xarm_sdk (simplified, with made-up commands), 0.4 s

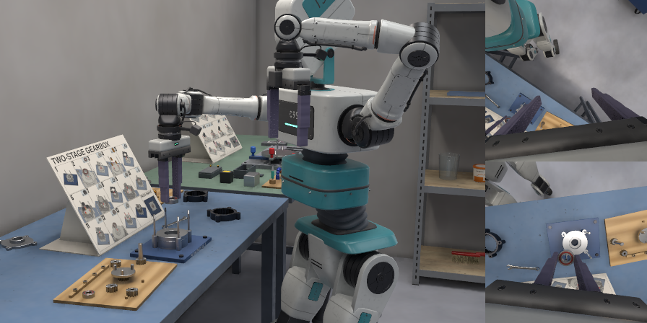R 511 -61 993, 0 0 -100, 86 50 0, 41. L 336 285 1201, 0 0 -100, 0 100 0, 128. Base. Camera 1107 1613 1450, -43 -88 -20, -90 44 0
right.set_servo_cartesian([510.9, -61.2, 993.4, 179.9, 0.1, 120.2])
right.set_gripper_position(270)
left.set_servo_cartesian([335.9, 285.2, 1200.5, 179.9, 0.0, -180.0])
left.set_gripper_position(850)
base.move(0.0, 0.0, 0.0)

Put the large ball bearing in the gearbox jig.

right.set_servo_cartesian([522.4, -24.6, 932.7, 179.3, 0.1, 120.3])
right.set_gripper_position(205)
left.set_servo_cartesian([335.8, 285.2, 1200.7, 180.0, 0.0, -180.0])
base.move(0.0, 0.1, 0.0)
